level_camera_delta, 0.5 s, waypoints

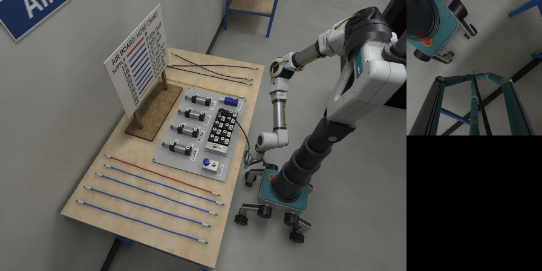R 249 1225 622, -18 98 6, -98 -19 4, 4, tips 0 -8 200, 8 5 200, -7 4 200. Base. Camera 1841, 0 83 56, 100 1 0

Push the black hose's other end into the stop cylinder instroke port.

R506481500500498499496t500509497i489494496m511494496
